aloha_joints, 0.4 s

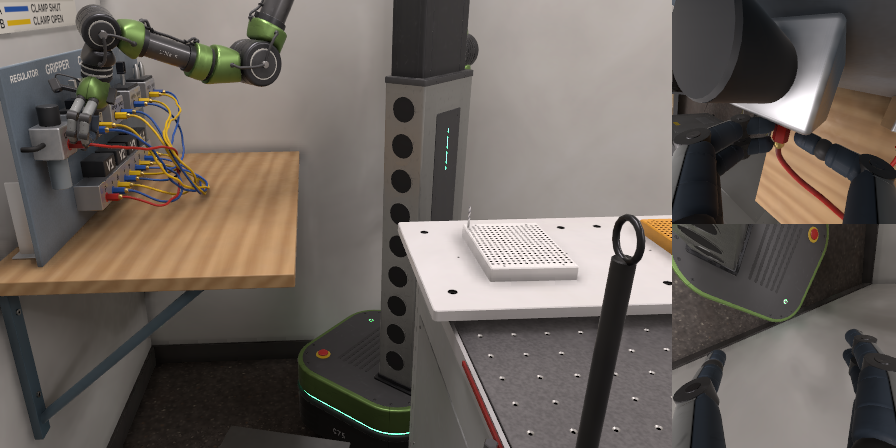R joints 1 -30 44 -22 -29 -10, 5 -217 624, 37 16 -92, 78 48 40, 126, tips 0 -75 146, 12 74 147, -12 74 147. L joints 75 22 90 15 -104 63, 212 787 1072, -21 51 -83, 68 -53 -50, 19, tips 0 19 130, 12 -17 130, -12 -17 131. Torso joints 799. Base. Camera -884 1323 1346, 59 -72 -37, -77 -63 -1
[1.309, 0.376, 1.564, 0.266, -1.809, 1.095, 0.15, 0.000, 0.019, 0.130, 0.012, -0.017, 0.130, -0.012, -0.017, 0.131, 0.013, -0.516, 0.772, -0.392, -0.513, -0.167, 1.00, 0.000, -0.075, 0.146, 0.012, 0.074, 0.147, -0.012, 0.074, 0.147, 0.799, 0.000, 0.000, 0.000]

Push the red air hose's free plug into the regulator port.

[1.323, 0.255, 1.832, 0.288, -1.888, 1.182, 0.28, 0.000, 0.027, 0.130, 0.012, -0.026, 0.131, -0.012, -0.026, 0.131, 0.010, -0.516, 0.771, -0.391, -0.512, -0.165, 1.00, 0.000, -0.075, 0.146, 0.012, 0.074, 0.147, -0.012, 0.074, 0.147, 0.799, 0.000, 0.000, 0.000]
